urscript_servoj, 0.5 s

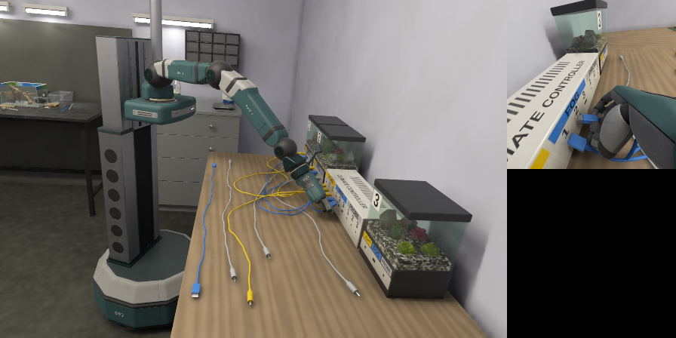R joints 21 78 51 4 69, 829 -262 25, 61 36 -70, 32 -93 -20, 0, tips 11 40 102, 18 61 109, 6 45 63. Torso joints 659. Base. Camera 832 -1241 491, -25 90 -35, 95 29 8
servoj([0.3726, 1.3553, 0.8966, 0.0658, 1.2042])
rq_move(255)
set_thumb([0.011, 0.040, 0.102])
set_index([0.018, 0.061, 0.109])
set_middle([0.006, 0.045, 0.063])
set_torso([0.659])
set_base([0.000, 0.000, 0.0000])

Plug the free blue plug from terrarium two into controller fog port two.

servoj([0.3856, 1.3351, 0.9456, 0.0377, 1.2018])
set_thumb([0.021, 0.058, 0.092])
set_index([0.024, 0.036, 0.090])
set_base([0.000, 0.000, 0.0016])
